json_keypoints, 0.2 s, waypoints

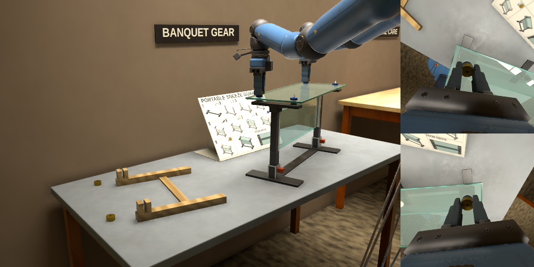R 572 -647 339, 0 0 -100, 5 -100 0, 26. L 595 -173 338, 0 0 -100, 12 -99 0, 25. Base. Camera 23 1076 532, 54 -80 -25, -83 -56 -2
{"right": {"points": [572.5, -647.5, 458.9, 571.0, -624.1, 338.9, 573.5, -670.6, 338.8]}, "left": {"points": [595.5, -173.4, 457.9, 597.8, -195.9, 337.9, 592.5, -150.8, 337.9]}, "base": [0.0, 0.0, 0.000]}

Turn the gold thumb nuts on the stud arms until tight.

{"right": {"points": [572.6, -646.8, 459.3, 567.2, -619.2, 339.3, 577.3, -673.9, 339.2]}, "left": {"points": [595.3, -172.5, 458.5, 601.8, -199.4, 338.5, 588.2, -145.5, 338.5]}, "base": [-0.1, 0.0, 0.000]}
